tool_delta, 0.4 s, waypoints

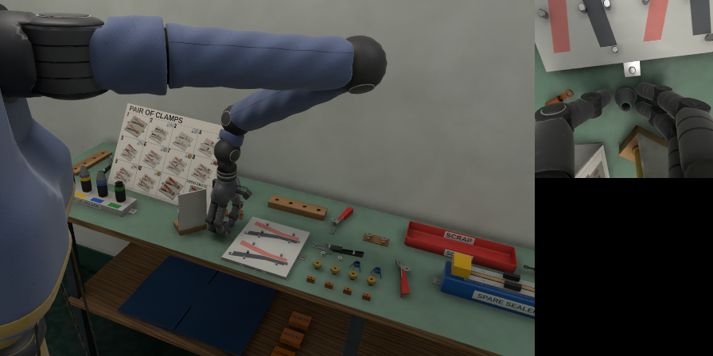R -83 840 1160, 0 100 0, -53 0 -85, 35, tips 0 -29 177, 15 28 178, -15 28 178. Base. Camera 863, 3 49 87, 100 -6 0

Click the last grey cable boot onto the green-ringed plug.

R500500500500500500486t500507500i500492500m500492500 B500500500
